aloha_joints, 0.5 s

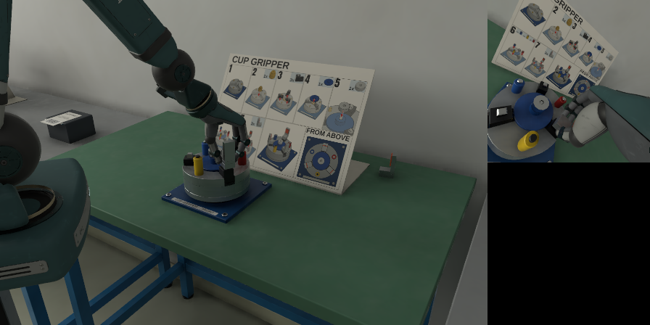R joints -21 3 140 0 4, 437 161 123, -3 4 -100, 95 30 -2, 18, tips 16 30 124, 23 64 125, 7 63 125. Torso joints 626. Base. Camera 282 -649 505, 21 88 -43, 97 -24 -3
[-0.361, 0.061, 2.447, 0.003, 0.073, 0.19, 0.016, 0.030, 0.124, 0.023, 0.064, 0.125, 0.007, 0.063, 0.125, 0.626, 0.000, 0.000, 0.000]

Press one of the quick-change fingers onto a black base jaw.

[-0.361, 0.079, 2.452, -0.020, 0.072, 0.03, 0.019, 0.061, 0.110, 0.021, 0.048, 0.119, 0.006, 0.047, 0.117, 0.626, 0.000, 0.000, 0.000]
